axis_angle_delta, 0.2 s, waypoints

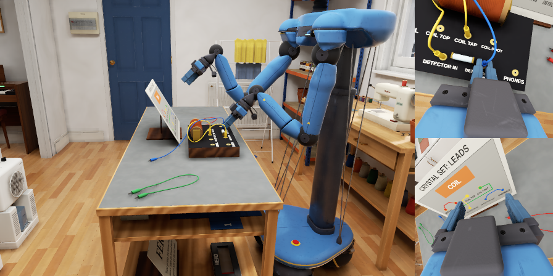R 644 -215 270, 71 0 -70, -27 -93 -27, 94. L 464 26 80, 68 2 -73, 3 -100 0, 11. Base. Camera 701 1490 493, -10 -95 -31, -100 10 1

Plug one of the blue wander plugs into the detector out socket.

right position: 0.1 0.0 0.0
left position: 0.0 0.0 -1.1; rotation: -0.02 0.99 -0.15 0.4; gripper: 0.0
